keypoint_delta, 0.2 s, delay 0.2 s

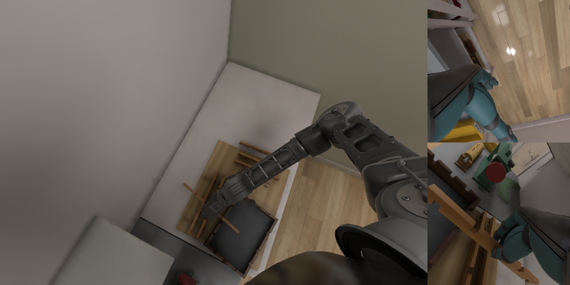R -13 847 44, -19 96 19, -65 2 -76, 6, tips 15 37 125, 24 58 125, 6 58 125, -10 43 57. L 178 811 -538, -24 32 -92, 7 -94 -34, 96, tips 15 12 123, 21 -106 124, 4 -106 125, -13 -107 122. Base. Head -35 69. Camera 969, 0 93 37, 100 0 0

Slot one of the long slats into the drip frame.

R522500496479501481498501484t502509498i499495498m500496498r500500500 L500500500i500500500m500500500 B500500500 E501500
